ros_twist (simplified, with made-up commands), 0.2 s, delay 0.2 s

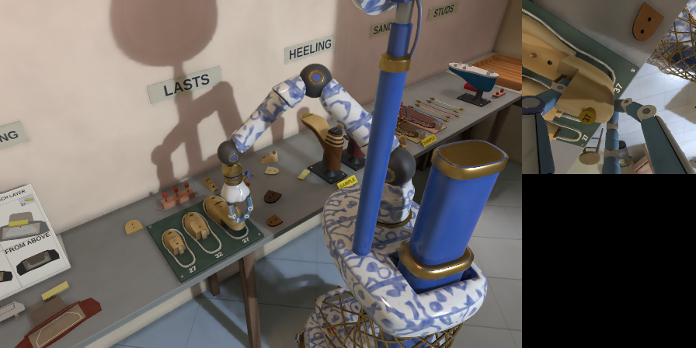R 226 443 103, -5 -1 -100, -95 -31 5, 42, tips 0 -66 146, 6 10 146, -5 9 146. Base. Camera -639 576 922, 78 -20 -59, -28 -96 -5

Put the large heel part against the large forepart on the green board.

twist: {linear: {x: 0.006, y: -0.001, z: -0.020}, angular: {x: -0.01, y: 0.09, z: 0.00}}
gripper: {position: 0.044}
thumb: {thumb_x: 0.000, thumb_y: 0.000, thumb_z: 0.000}
index: {index_x: 0.005, index_y: 0.002, index_z: 0.005}
middle: {middle_x: -0.005, middle_y: 0.001, middle_z: 0.005}
cmd_vel: {linear: {x: 0.000, y: 0.000}, angular: {z: 0.00}}
